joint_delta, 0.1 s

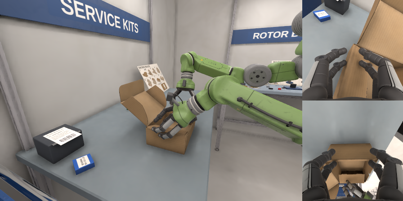R joints 3 -7 72 44 149 139 -48, 525 -132 946, 0 36 -93, -100 2 0, 85, tips 19 -50 147, 18 51 147, -18 50 147, -18 -52 146. L joints -15 -32 53 89 148 72 -75, 564 117 949, 77 -2 -64, 21 -94 28, 28, tips 19 22 147, 18 -22 146, -18 -23 147, -18 25 147. Torso joints 738. Base. Camera 400 555 1207, 39 -87 -31, -92 -40 -2

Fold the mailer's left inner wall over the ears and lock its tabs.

R494492483515507471520499t500501500i500500500m500492502r500498501 L491504497469504464327501t500500500i500501500m500501499r500497499 T499
